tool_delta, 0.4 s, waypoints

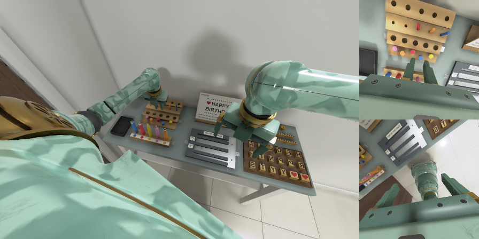R 165 358 195, 0 100 0, 81 0 -59, 110. L -110 541 511, 4 99 16, 96 0 -26, 22. Base. Camera 1489, 0 79 62, 100 0 0

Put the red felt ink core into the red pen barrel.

R500500500 L579482537500502499500 B500500500
